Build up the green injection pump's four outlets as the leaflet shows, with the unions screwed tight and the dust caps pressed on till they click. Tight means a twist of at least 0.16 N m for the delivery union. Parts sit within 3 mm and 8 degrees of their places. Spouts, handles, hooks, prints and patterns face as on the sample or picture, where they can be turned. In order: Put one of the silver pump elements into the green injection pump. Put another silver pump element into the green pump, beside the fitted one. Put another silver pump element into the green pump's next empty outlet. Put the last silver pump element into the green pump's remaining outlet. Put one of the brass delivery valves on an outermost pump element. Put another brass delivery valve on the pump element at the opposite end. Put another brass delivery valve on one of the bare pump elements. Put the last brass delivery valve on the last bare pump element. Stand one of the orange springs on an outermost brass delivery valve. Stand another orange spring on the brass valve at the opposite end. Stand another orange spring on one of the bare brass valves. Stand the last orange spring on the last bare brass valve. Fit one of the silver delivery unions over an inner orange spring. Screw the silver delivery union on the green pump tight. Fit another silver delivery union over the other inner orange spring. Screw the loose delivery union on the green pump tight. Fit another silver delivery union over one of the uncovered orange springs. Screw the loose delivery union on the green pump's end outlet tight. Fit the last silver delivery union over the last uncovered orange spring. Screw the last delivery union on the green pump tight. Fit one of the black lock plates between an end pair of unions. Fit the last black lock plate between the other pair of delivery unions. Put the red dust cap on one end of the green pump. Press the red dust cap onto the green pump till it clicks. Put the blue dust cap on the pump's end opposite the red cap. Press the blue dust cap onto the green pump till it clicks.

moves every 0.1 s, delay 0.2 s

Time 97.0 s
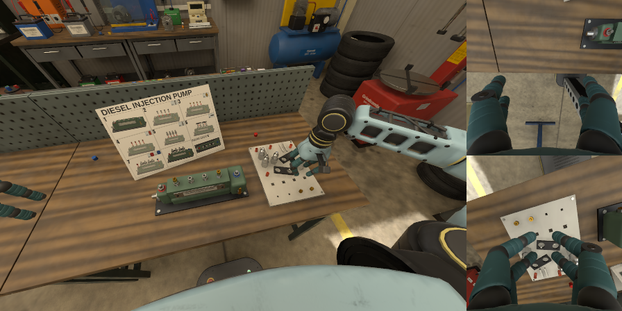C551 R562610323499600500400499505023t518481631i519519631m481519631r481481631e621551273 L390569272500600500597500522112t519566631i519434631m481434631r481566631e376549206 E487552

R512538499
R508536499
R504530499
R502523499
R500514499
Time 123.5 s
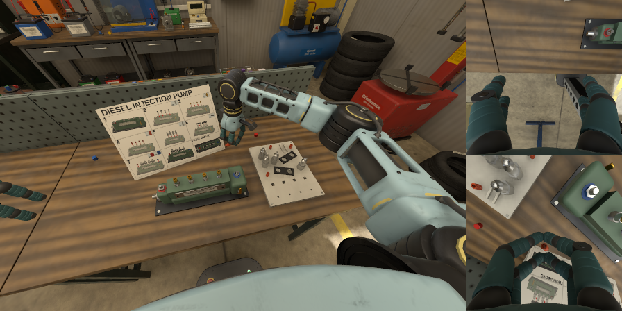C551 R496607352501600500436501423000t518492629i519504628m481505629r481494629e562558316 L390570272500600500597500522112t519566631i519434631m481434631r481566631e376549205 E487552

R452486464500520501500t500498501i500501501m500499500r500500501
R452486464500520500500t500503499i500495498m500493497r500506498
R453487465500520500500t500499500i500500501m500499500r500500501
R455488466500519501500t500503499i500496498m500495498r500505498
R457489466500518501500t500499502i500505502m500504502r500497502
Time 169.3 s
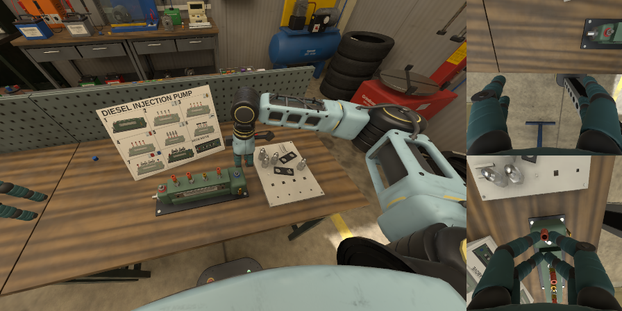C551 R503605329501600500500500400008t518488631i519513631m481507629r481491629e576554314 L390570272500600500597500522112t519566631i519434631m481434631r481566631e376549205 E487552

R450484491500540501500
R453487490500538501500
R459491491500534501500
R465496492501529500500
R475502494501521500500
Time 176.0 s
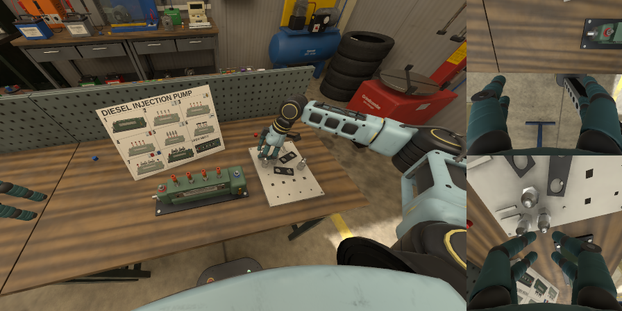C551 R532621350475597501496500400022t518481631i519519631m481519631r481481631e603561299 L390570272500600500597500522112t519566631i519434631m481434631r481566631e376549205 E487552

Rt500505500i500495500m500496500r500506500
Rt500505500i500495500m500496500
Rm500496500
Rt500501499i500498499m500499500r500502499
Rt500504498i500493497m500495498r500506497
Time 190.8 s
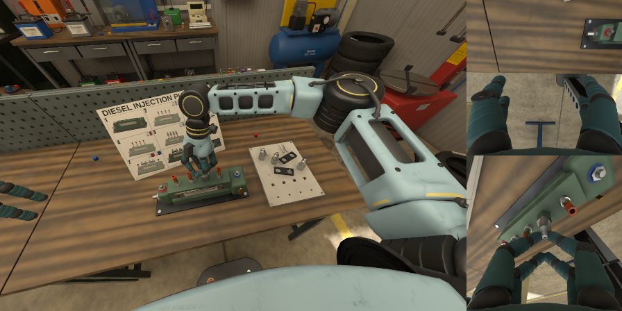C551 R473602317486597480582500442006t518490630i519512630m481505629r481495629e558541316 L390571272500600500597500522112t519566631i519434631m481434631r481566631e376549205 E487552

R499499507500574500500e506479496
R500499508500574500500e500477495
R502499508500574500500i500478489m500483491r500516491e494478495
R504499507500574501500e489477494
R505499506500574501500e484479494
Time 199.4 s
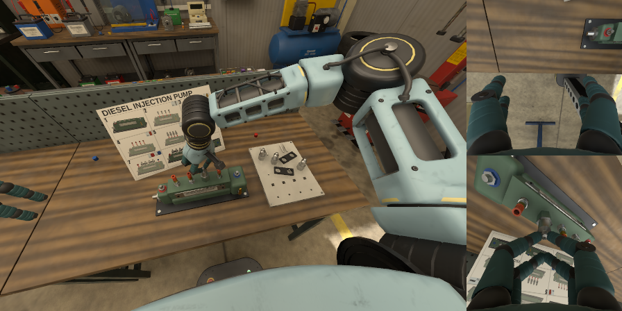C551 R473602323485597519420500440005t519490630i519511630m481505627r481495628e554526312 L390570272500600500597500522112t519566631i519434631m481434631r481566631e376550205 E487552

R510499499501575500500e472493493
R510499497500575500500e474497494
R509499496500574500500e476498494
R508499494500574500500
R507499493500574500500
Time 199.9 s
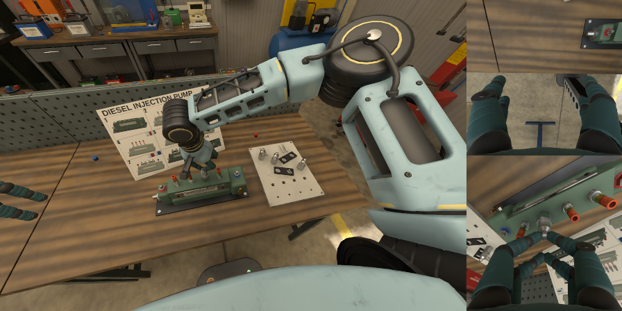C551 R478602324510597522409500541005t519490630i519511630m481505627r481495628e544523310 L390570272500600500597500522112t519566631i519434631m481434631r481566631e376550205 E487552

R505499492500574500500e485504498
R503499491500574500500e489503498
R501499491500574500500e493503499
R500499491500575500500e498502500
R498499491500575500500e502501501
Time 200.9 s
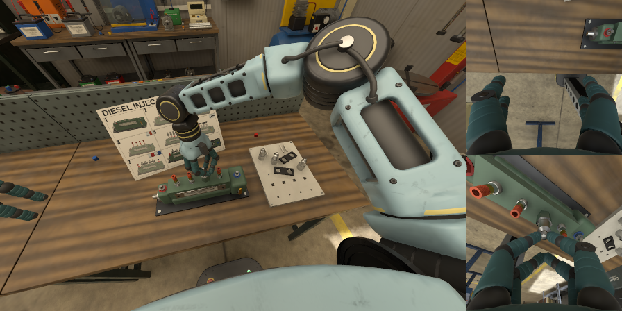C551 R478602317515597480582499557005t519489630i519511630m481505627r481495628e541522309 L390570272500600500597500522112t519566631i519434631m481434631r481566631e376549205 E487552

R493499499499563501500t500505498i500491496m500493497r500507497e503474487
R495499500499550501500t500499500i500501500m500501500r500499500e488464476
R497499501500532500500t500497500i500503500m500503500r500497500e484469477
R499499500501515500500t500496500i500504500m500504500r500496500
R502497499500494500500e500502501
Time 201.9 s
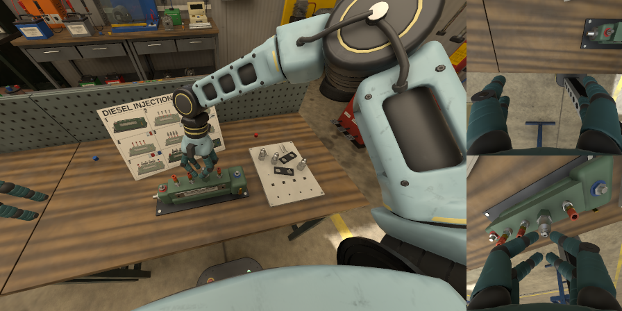C551 R476601316499597475600500495016t519484630i519516630m481511629r481489629e543517307 L390570272500600500597500522112t519566631i519434631m481434631r481566631e376550205 E487552

R509499503500427500500m500504501r500496501e487511502
R508500505500427500500t500499500e488508500
R507500506500426500500i500501501e491505499
R505500507500426500500e495503499
R503499508500426500500e499501500
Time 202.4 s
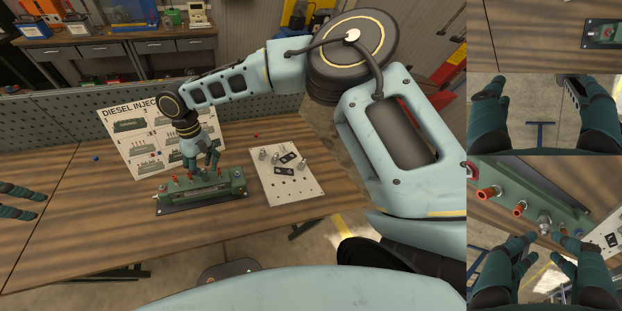C551 R480600318520597486556500583020t519482631i519518631m481518630r481482631e539521308 L390571272500600500597500522112t519566631i519434631m481434631r481566631e376550205 E487552

R501499508500426500500e503499501
R499499508500426500500e507498502
R498499507500427500500e511499503
R496499506500427500500e514500504
R495500505501426500500e518501505
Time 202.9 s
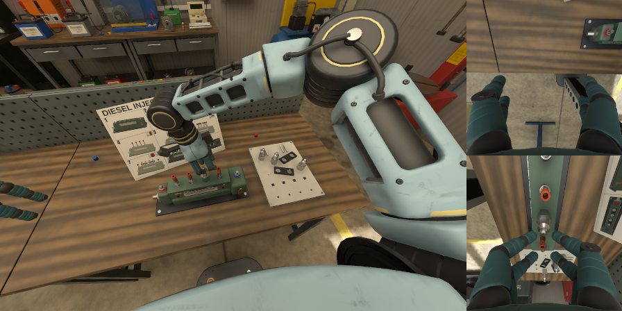C551 R480600322522597511454500589021t519482631i519519631m481518631r481482631e541521308 L390571272500600500597500522112t519566631i519434631m481434631r481566631e376550205 E487552

R493500503501426500500e522503506
R493500501500426500500e523505506
R492499499500426500500e525508507
R492499498500426500500e525510507
R493499496500426500500e526514508
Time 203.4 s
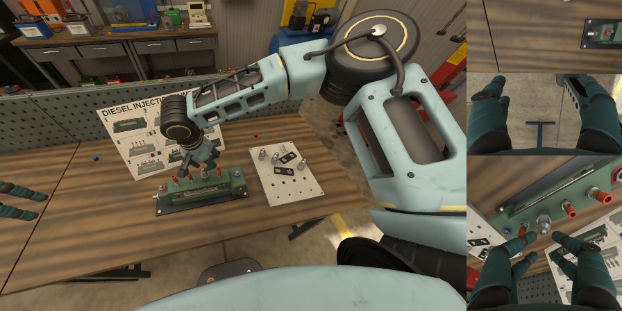C551 R476600324501597524400500504021t519482631i519519631m481518631r481482631e549522311 L390570272500600500597500522112t519566631i519434631m481434631r481566631e376550205 E487552

R494499495500427501500e524518508
R495499493500427501500e522519507
R497500492500426501500
R499500491501426501500
R500500491500426501500e506524506
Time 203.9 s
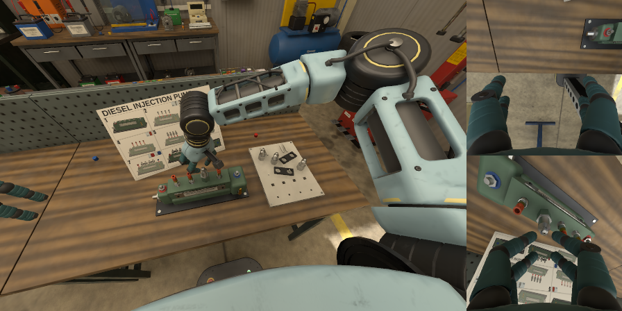C551 R472600322479597512448500415021t519482631i519519631m481518631r481482631e559529314 L390570272500600500597500522112t519566631i519434631m481434631r481566631e376550205 E487552

R502500491500426501500e499522505
R504499491500425501500e494519504
R506500491500425501500e487520504
R507501492500427501500t500505500i500494499m500496500r500504500e484518503
R507504493500437501500e482514502
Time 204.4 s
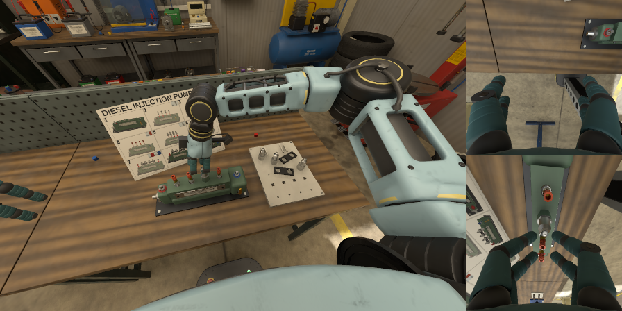C551 R472600318479597487549499413021t519482631i519519631m481518631r481482631e559538316 L390570272500600500597500522112t519566631i519434631m481434631r481566631e376550205 E487552

R506507495500450501500r500505500
R504506497500469500500t500505500i500495500m500496500r500505500
R503504498500484500500i500496500m500496500r500504500
Rt500501500i500501500r500504500
Rt500504498i500494497m500496498r500505498
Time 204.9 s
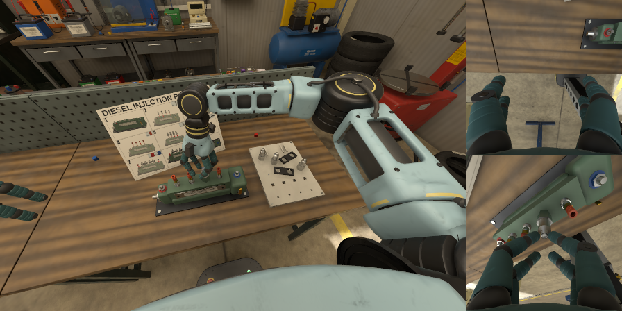C551 R475602316493597476595499470010t519488631i519513631m481513631r481487631e554542316 L390570272500600500597500522112t519566631i519434631m481434631r481566631e376550205 E487552

Rt500512494i500481491m500484492r500517492
Rt500520490i500470484m500474485r500526484
Rt500521489i500468481m500475484r500525483
Rt500521489m500476485r500524484
hold
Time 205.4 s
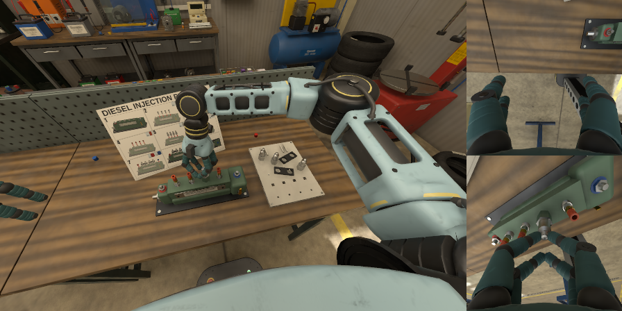C551 R475602316494597476596499472005t519490630i519511630m481506628r481496628e554543316 L390570272500600500597500522112t519566631i519434631m481434631r481566631e376550205 E487552

Rt500515493i500476488m500484491r500517491
Rt500509496i500485493m500492496r500508496
Rt500509497i500486494m500493497r500507497
R501499499501507500500
R499499500501519500500m500493497
R498500501500535500500e510496500
R496500503500552500500t500509496i500487494m500494497r500507496
R496500505500564500500i500486494m500493497r500508496e516486498
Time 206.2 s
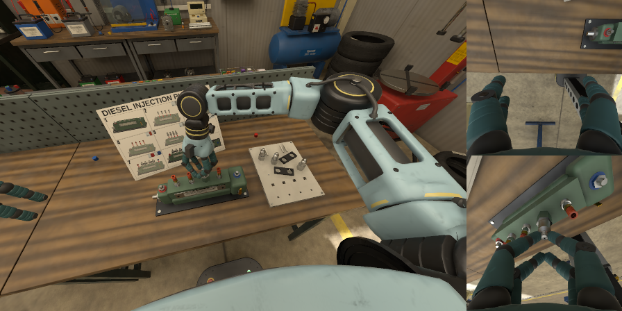C551 R474602316490597478590500456007t518489631i519512631m481507628r481495629e556542316 L390570272500600500597500522112t519566631i519434631m481434631r481566631e376550205 E487552

R496500506500571500500i500485493m500492496e514482497
R497499507500573501500t500511495i500482492m500489495r500511494
R499499508500574501500t500513494i500480490m500487493r500513493
R501499508500574501500t500515493i500477488m500484491r500516491e498478495
R503499508500574501500t501516492i500475486m500482490r500518489e491478495
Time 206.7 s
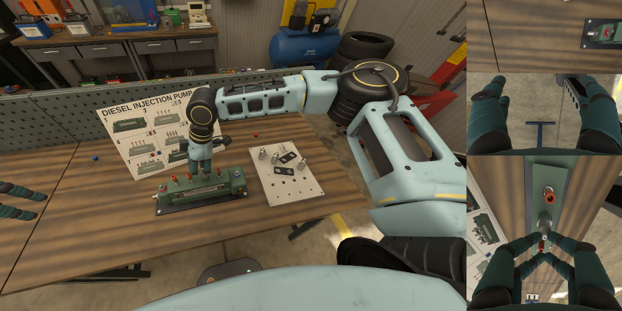C551 R472602320476597497514500401006t518490630i519512631m481506628r481495628e560535315 L390570272500600500597500522112t519566631i519434631m481434631r481566631e376550205 E487552

R504499507500574500500t501517491i500474485m500481489r500519488e485477494
R506499507500574500500i500474486e481480494
R507500506500575500500e477482493
R508499504500575501500i500473485r500520488e474485493
R509499502501575500500e473488493
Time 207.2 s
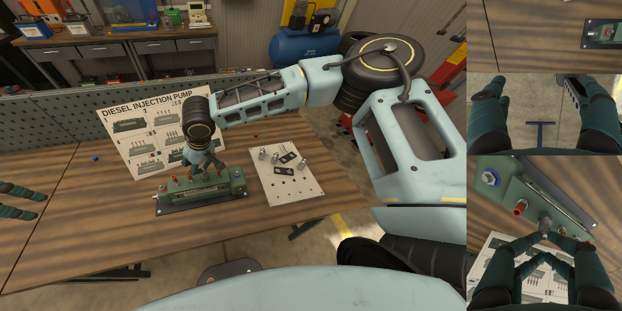C551 R473603323486597519420500440005t519490630i519512630m481506628r481495628e555527313 L390570272500600500597500522112t519566631i519434631m481434631r481566631e376550205 E487552

R510499501501574500500e473491493
R510499499501574500500t500518491m500480488r500520487e473494493
R509499497500575500500e475498494
R509499495500575500500e478501495
R508499494500575500500e481502496
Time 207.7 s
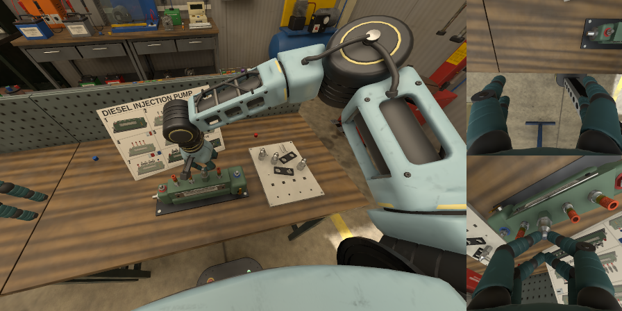C551 R478603324510597523408500540005t519490630i519511630m481506628r481495628e544523310 L390570272500600500597500522112t519566631i519434631m481434631r481566631e376550206 E487552

R506499493500574500500e484503497
R504499492500574500500e487504498
R503499491500575500500e492504499
R501499491500575500500e496503500
R499499491500575500500e500502501
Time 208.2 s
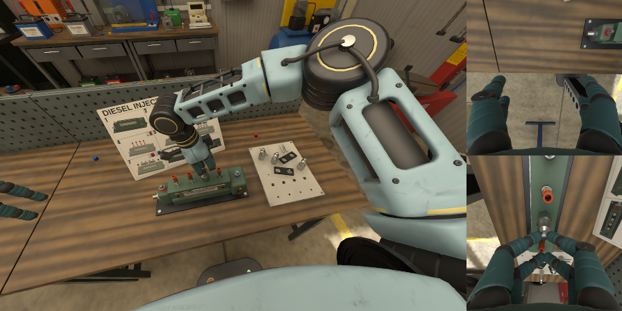C551 R480603321525597503490500600005t519489630i519511630m481506628r481495628e539524309 L390570272500600500597500522112t519566631i519434631m481434631r481566631e376549206 E487552

R497499492500575500500e504501502
R496499493500575500500e508497501
R494499494500574500500e511495501
R493499496499574500500e513492500
R493499497499575501500e515487498
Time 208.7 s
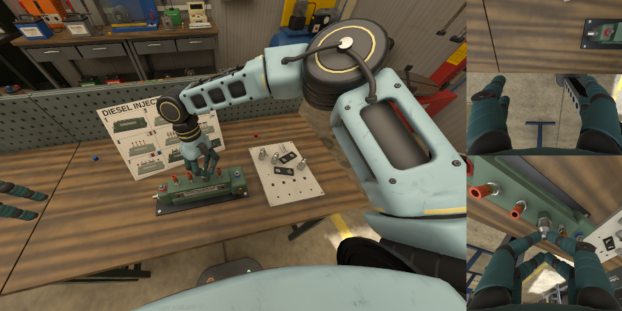C551 R478603317515597480582499557005t518489630i519511630m481506628r481495628e540523309 L390570272500600500597500522112t519566631i519434631m481434631r481566631e376549206 E487552

R493499498499569501500t500509496i500486494m500490495r500510495e510481493
R494499498499558501500t500499500i500499500m500501500r500501500e495467480
R496499500500541500500t500498500i500502500m500502500r500498500e485466476
R498499501500524500500t500496500i500504500m500504500r500496500e485476481
R500498501501507500500t500495500i500506500m500506501r500492501
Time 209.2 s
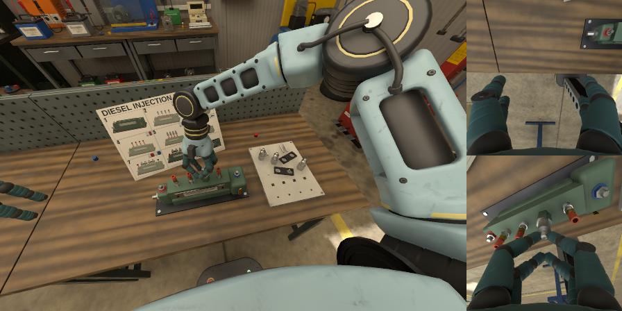C551 R475603316493597476596499471009t518487631i519513631m481508629r481494629e542513304 L390570272500600500597500522112t519566631i519434631m481434631r481566631e376549205 E487552

R502496500500494501500t500494501i500506500m500507502r500491502e501502502
R504494499500478501500t500496500i500504500m500507502r500492502e508515512
R507493499500461500500i500501500m500506501r500494501e511527520
R508494499500449500500m500504501
R509497500500443500500
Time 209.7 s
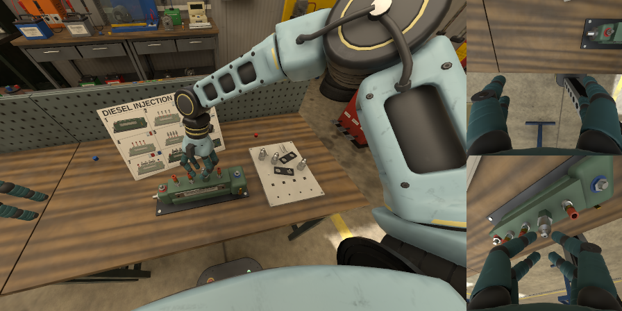C551 R475601316496597475599500483021t518481631i519519631m481516630r481484631e542514305 L390570272500600500597500522112t519566631i519434631m481434631r481566631e376549205 E487552

R507501500500448500500t500504500i500496500m500497500r500504500
R506506500500459500500i500496500m500496500r500504500
R504507500500473500500i500496500
Rt500504500i500496500m500496500r500504500
R502502500t500504500i500496500m500496500r500504500
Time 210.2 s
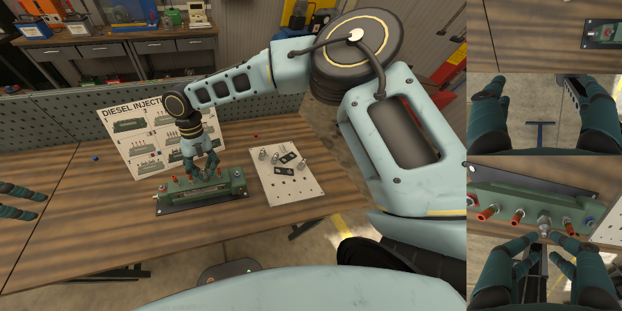C551 R478602316512597478588500548014t518485631i519515631m481515631r481486631e541522309 L390571272500600500597500522112t519566631i519434631m481434631r481566631e376550205 E487552

Rt500504500i500496500
Rt500502499i500495498m500496498r500504498
Rt500511495i500482491m500483492r500516492
Rt500519489i500470482m500473483r500527483
Rt500521488i500468479m500473482r500527482
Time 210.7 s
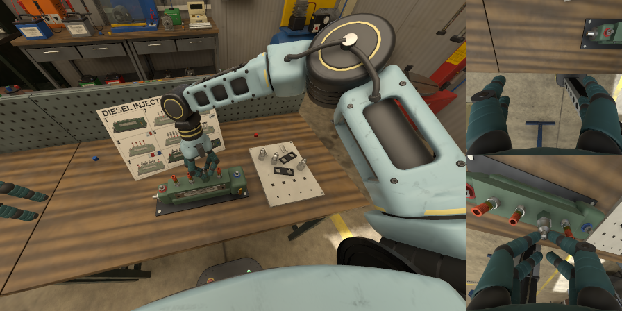C551 R478603317513597479585500552008t518488630i519512631m481507629r481493629e540522309 L390571272500600500597500522112t519566631i519434631m481434631r481566631e376550205 E487552

Rt500521489i500468480m500474483r500526483
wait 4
R502498498
hold
hold
R501499498500506500500e499497498
R500499497500515500500
R498499497500531500500
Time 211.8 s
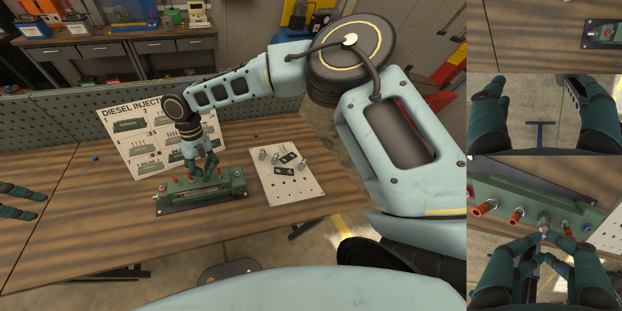C551 R478603316513597478586500551005t518490629i519511630m481505628r481495628e541522308 L390571272500600500597500522112t519566631i519434631m481434631r481566631e376550205 E487552

R496499497500545500500
R495499498500555500500e510489497
R494499498500557500500t500515493i500475486m500480488r500520488e506480491
R495499499500548500500t500505498i500491497m500493497r500507497e496473483
R497498499500535500500t500499500i500501500m500501500r500499500e488472479
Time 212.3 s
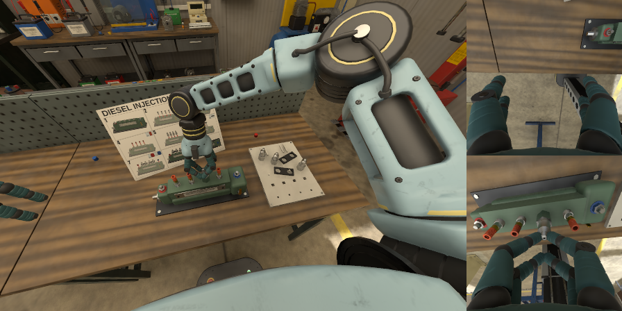C551 R476603316499597475600499493005t518490629i519511630m481505628r481495628e543518307 L390571272500600500597500522112t519566631i519434631m481434631r481566631e376550205 E487552

R499498499501520500500t500497500i500503500m500503500r500497500
R500499500501506500500t500500499i500500499m500500499r500500499
R503499499500485501500t500499500i500501500m500501500r500499500e502509507
R506500499500466501500t500491501i500509500m500511501r500489501e508526519
R508500500500450500500t500487501i500515500m500516502r500484502e506532521
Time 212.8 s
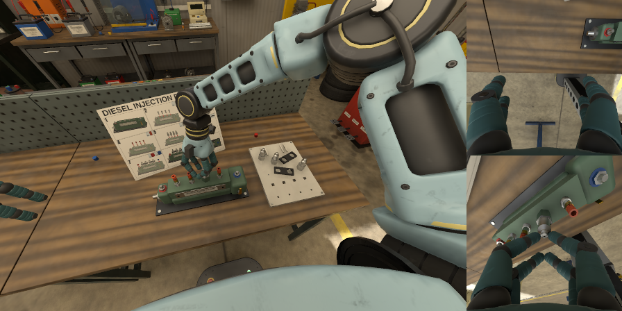C551 R475602316492597477594500467010t518487629i519514630m481508628r481493628e541511303 L390570272500600500597500522112t519566631i519434631m481434631r481566631e376550206 E487552

R509500501500442500500i500512500m500516502r500484502e498528515
R509499502499438500500e490521508
R508499502498437499500t501497501m500506501r500494501e486516503
R507499503497436498500e483515501
R507499504497436497500e481512499
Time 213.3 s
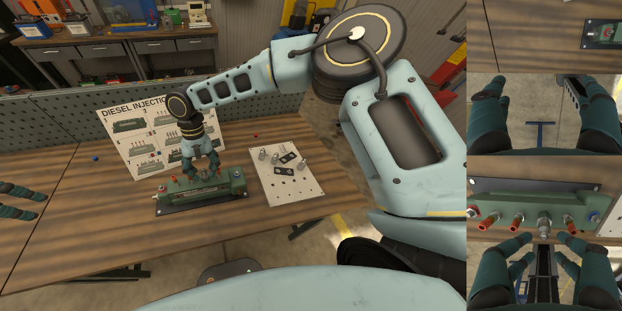C551 R478602316512597477589500545036t518474631i519527631m481524631r481476631e540521308 L390571272500600500597500522112t519566631i519434631m481434631r481566631e376550205 E487552

R506499506497436496500e481509497
R504499506497436495500m500501500r500499500e481505495
R502499506498436494500e484502494
R501499506499436494500i500499500e487498494
R500499505501436494500e492494494
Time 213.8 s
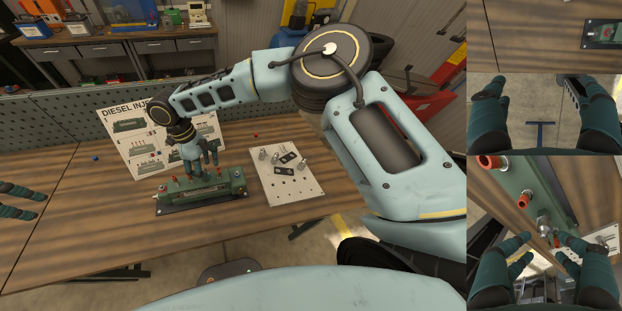C551 R480602319532595494518500598038t519473631i519527631m481526631r481474631e533524307 L390570272500600500597500522112t519566631i519434631m481434631r481566631e376550205 E487552

R499499505502436495500e498491495
R498499504503435495500e503489496
R497499503503435495500e509487497
R496498502504436496500
R496499501505436497500
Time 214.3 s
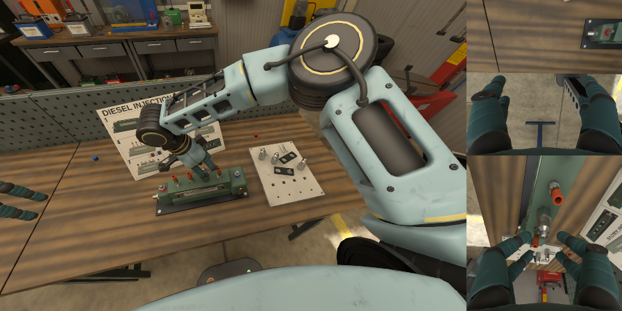C551 R479602323529591528432499573037t519473631i519526631m481526631r481474631e533520305 L390570272500600500597500522112t519566631i519434631m481434631r481566631e376549205 E487552

R496499500506436498500e527486502
R496499499506436499500e532488503
R497499498506436500500e538490504
R497499497505436501500
R498499496505436502500
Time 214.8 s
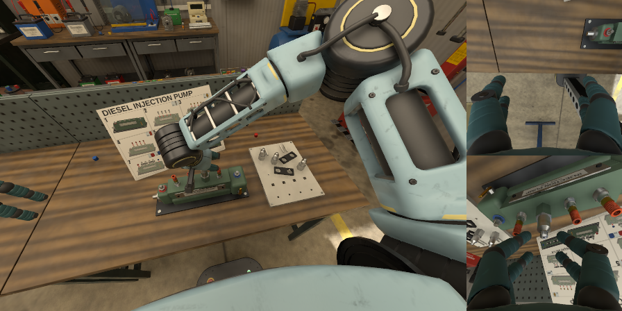C551 R476602324495588548401499490037t519473631i519526631m481527631r481474631e545515306 L390570272500600500597500522112t519566631i519434631m481434631r481566631e376550206 E487552

R498499495505436503500e551504505
R499499495504436504500e549505502
R500499494503437505500
R500498495503440506500e541519504
R499497497502443507500e543547512
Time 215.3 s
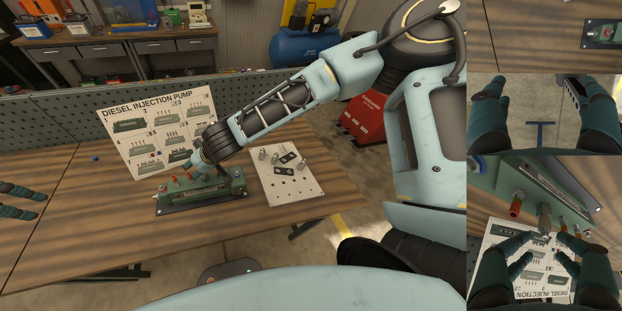C551 R473602321454585527449499414037t519473631i519526631m481527631r481474631e565516308 L390571272500600500597500522112t519566631i519434631m481434631r481566631e376550205 E487552

R501498498501444507500e538570516
R503499499500443507500
R504500498499446507500
R503502497499454506500
R502508496499467505500
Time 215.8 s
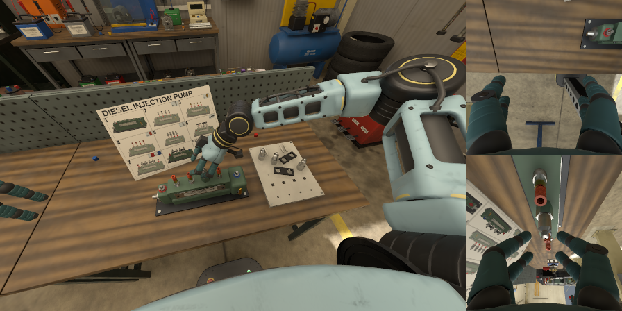C551 R473602320443580484526499403037t519473631i519526631m481527631r481474631e577539313 L390570272500600500597500522112t519566631i519434631m481434631r481566631e376550205 E487552

R501517496500481503500e490521504
R501523497e492515503
R502523499e495510502
R502518500t500506499i500496500m500495500r500505500e496507501
R502511500500500500500
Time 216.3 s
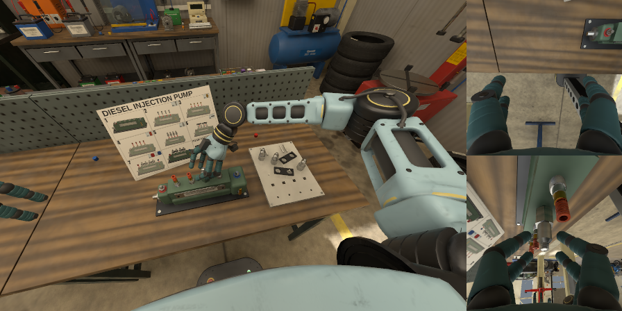C551 R474608318447578466553500415037t519473631i519526631m481527631r481474631e575549315 L390571272500600500597500522112t519566631i519434631m481434631r481566631e376550205 E487552

R501504499t500505500i500496500
Rt500504500i500496500m500495500r500505500
Rt500504500i500496500m500495500r500505500
Rt500505500i500496500
Rt500499500i500501500m500495500r500505500
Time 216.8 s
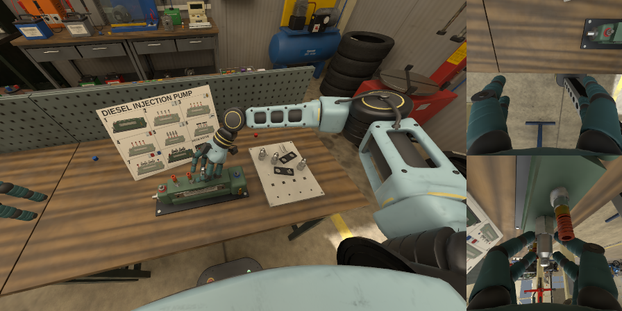C551 R474611319447578466553500415025t519480631i519521631m481520631r481480631e574550315 L390570272500600500597500522112t519566631i519434631m481434631r481566631e376550205 E487552

Rm500495500r500504500
Rr500504500
Rm500495500r500504500
Rm500495500r500504500
Rr500504500
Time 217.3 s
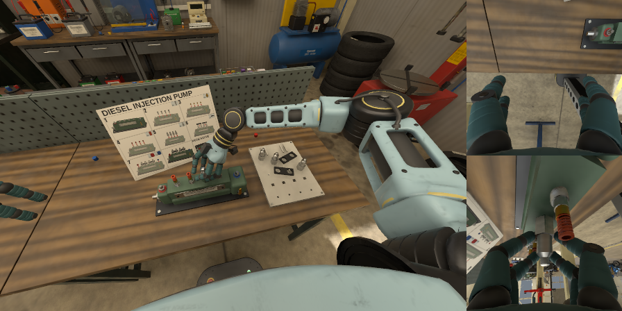C551 R474611318447578466553500415027t519479631i519522631m481514631r481486631e574550315 L390570272500600500597500522112t519566631i519434631m481434631r481566631e376550205 E487552

Rm500495500r500504500
Rm500495500r500504500
Rm500495500r500504500
Rm500496500r500505500
Rt500501500i500499500m500499500r500501500
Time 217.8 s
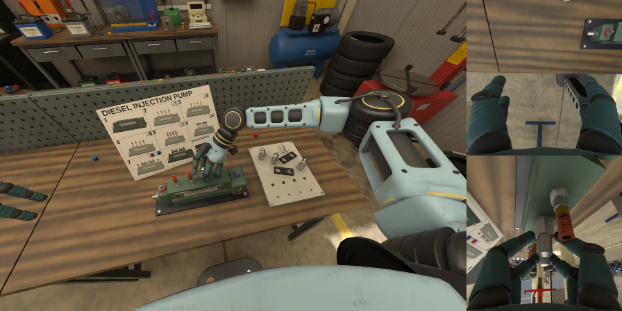C551 R474611318447578466553500415027t519479631i519522631m481506631r481492631e574550315 L390570272500600500597500522112t519566631i519434631m481434631r481566631e376550205 E487552

Rt500510497i500485496m500486493r500514493
Rt500505500i500496500m500498499r500503499
Rt500503499i500496499m500494498r500506498
Rt500512495i500482493m500482490r500518490
Rt500520491i500469485m500470480r500530480
Rt500523489i500466481m500467475r500533476
hold
Ri500466482
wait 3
R502499499500502500500
R502499499500506500500
R501499500500514500500
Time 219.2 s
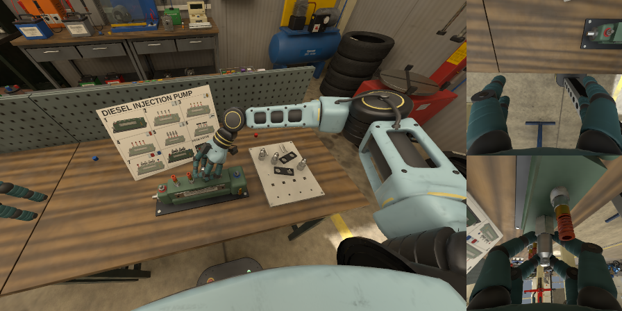C551 R474611318447578467553500415020t519483630i519519630m481504630r481495630e574550315 L390570272500600500597500522112t519566631i519434631m481434631r481566631e376550205 E487552

R501500500500522500500
R501500501501529500500e511479496
R501500501500533500500
R501500501500534500500e498461496
R502500501500534500500
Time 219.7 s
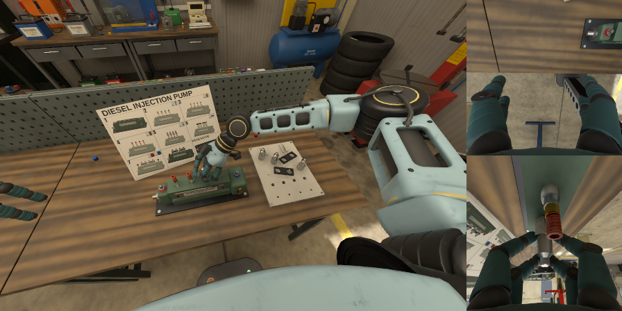C551 R473611320440578485525500403020t519483630i519519630m481504630r481495630e578544314 L390570272500600500597500522112t519566631i519434631m481434631r481566631e376550205 E487552

R502499501500530501500e492472497
R501499500499524501500
R501499500499517501500
hold
hold
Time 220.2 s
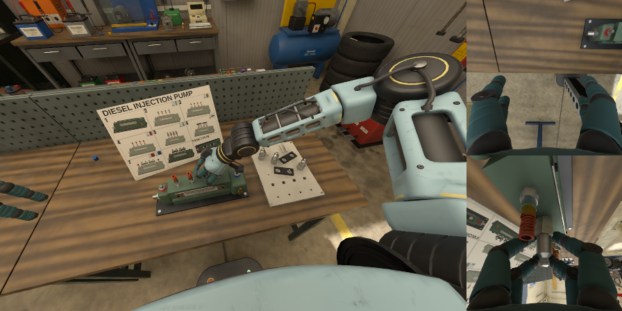C551 R473611320438578508487500401021t518482631i519518630m481504630r481495630e576534313 L390571272500600500597500522112t519566631i519434631m481434631r481566631e376550205 E487552

R501499500
hold
hold
R501499500500497500500t501512495i500483493m500482490r500518490
R501498500500493500500t500499500i500499500m500499500r500499500
R501498500500490500500t500498500i500502500m500502500r500498500
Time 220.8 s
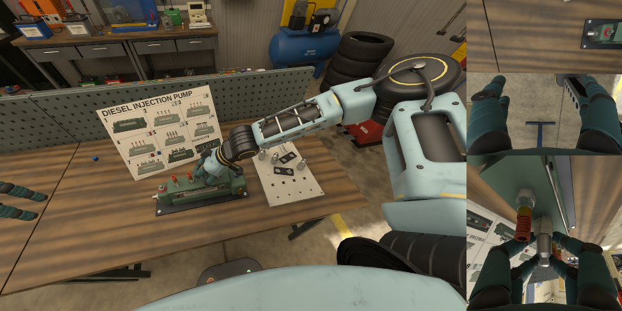C551 R473611320438578510484500401021t518481631i519518630m481504630r481495630e576534312 L390571272500600500597500522112t519566631i519434631m481434631r481566631e376550205 E487552

R501497500500489500500t500496500i500504500m500504500r500496500
Rt500491500i500510500m500515500r500486500
Ri500512500m500519500r500483500
Rt501498500i500507501
R501498498t501503500i500498501m500508500r500493500
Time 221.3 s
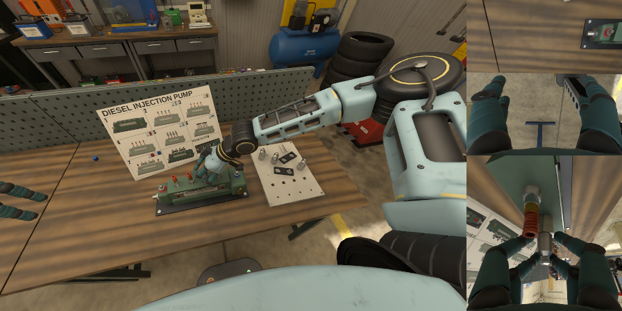C551 R473610320438578502497500400035t518474631i519525630m481513631r481486631e576534312 L390571272500600500597500522112t519566631i519434631m481434631r481566631e376550205 E487552

R501490498i500494501r500498500
R501480499t500505500i500495500m500498500r500502500e506490496
R502470499i500495500e508487494
R502465499i500495499m500495499r500505499e508486493
R502468499t500509497i500483495m500483495r500517495
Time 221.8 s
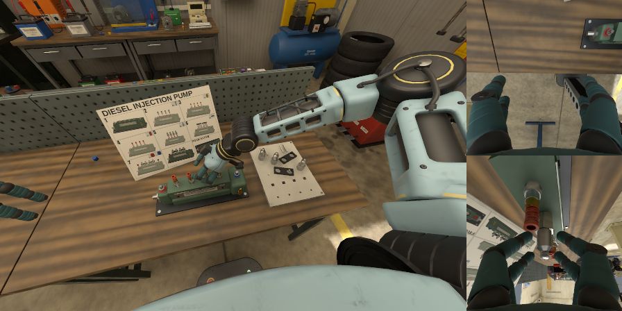C551 R473606320437578502497500400033t519477631i519526631m481523631r481477631e577531311 L390571272500600500597500522112t519566631i519434631m481434631r481566631e376550205 E487552

R504475501500499500500t500502499i500496499m500496499r500504499
R511482507500499498500t500507498i500490497m500490497r500510497
R520489513500498496500t500496502i500505502m500505502r500495502
R532495521500498493500t500500501i500499501m500500501r500500501
R541499527500497491500t500497501i500505502m500507502r500493502e521507493
